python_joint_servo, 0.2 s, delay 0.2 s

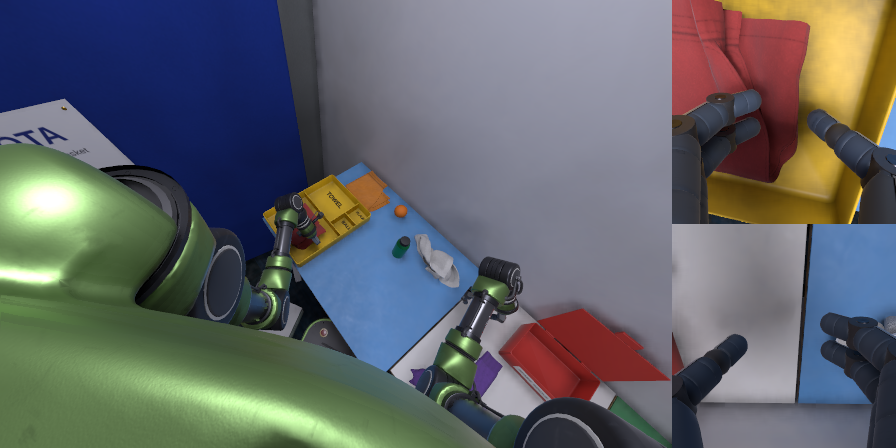R joints 11 -2 104 -41 -106 -89, 417 -359 122, 0 0 -100, 38 92 0, 55, tips 0 -37 145, 12 35 146, -12 36 146. L joints 22 -1 95 29 -110 44, 449 307 67, 24 5 -97, -43 -89 -15, 34, tips 0 26 145, 12 -25 147, -12 -25 147. Torso joints 725. Base. Camera 93 28 933, 45 21 -87, 42 -91 0
right.servo_j([0.198, -0.031, 1.814, -0.717, -1.853, -1.558])
right.gripper.move(0.055)
right.move_thumb(0.000, -0.037, 0.145)
right.move_index(0.012, 0.035, 0.146)
right.move_middle(-0.012, 0.036, 0.146)
left.servo_j([0.381, -0.026, 1.661, 0.511, -1.920, 0.762])
left.gripper.move(0.034)
left.move_thumb(0.000, 0.026, 0.145)
left.move_index(0.012, -0.025, 0.147)
left.move_middle(-0.012, -0.025, 0.147)
torso.move(0.725)
base.move(0.000, 0.000, 0.000)

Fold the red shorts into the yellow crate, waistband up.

right.move_middle(-0.012, 0.036, 0.147)
left.servo_j([0.374, -0.011, 1.631, 0.509, -1.922, 0.788])
left.gripper.move(0.035)
left.move_thumb(0.000, 0.027, 0.145)
left.move_index(0.012, -0.026, 0.147)
left.move_middle(-0.012, -0.025, 0.146)
